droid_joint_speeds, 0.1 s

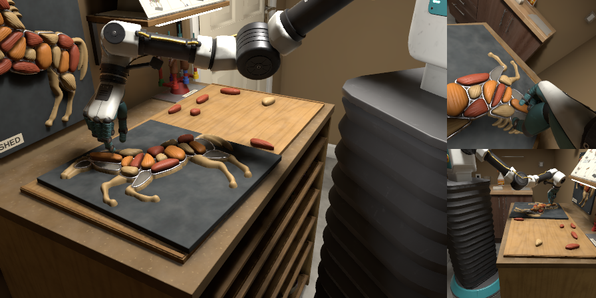R joints 33 34 66 57 -88 -64, 509 -435 73, -5 -8 -100, 61 79 -10, 17, tips 15 25 124, 15 69 125, 6 43 74, -10 40 66, -22 39 60. Torso joints 443. Base. Camera 529 381 471, -29 -83 -47, -94 34 -1

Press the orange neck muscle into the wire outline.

[0.04, -0.09, -0.30, -0.08, 0.16, -0.21, 0.82, 0.000, 0.000, 0.000, 0.000, 0.000, 0.000, 0.000, 0.000, 0.000, 0.000, 0.000, 0.000, 0.000, 0.000, 0.000, 0.000, 0.000, 0.000, 0.00]
